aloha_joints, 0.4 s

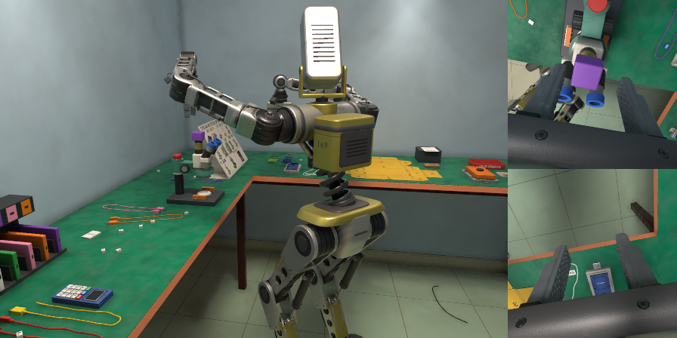R joints 103 33 -85 92 101 -101 104, 461 -133 272, 0 0 -100, 69 73 0, 48. L joints 120 40 -99 69 107 -107 -104, 509 278 366, 2 1 -100, 71 -70 1, 54. Torso joints 358. Base. Camera -917 867 540, 82 -51 -26, -53 -85 -1
[2.095, 0.696, -1.724, 1.208, 1.863, -1.869, -1.823, 0.49, 1.791, 0.578, -1.484, 1.603, 1.761, -1.767, 1.808, 0.44, 0.358, 0.000, 0.000, 0.000]

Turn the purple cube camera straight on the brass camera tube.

[2.098, 0.681, -1.721, 1.165, 1.856, -1.882, -1.851, 0.49, 1.791, 0.578, -1.484, 1.603, 1.762, -1.766, 1.808, 0.44, 0.358, 0.000, 0.000, 0.000]
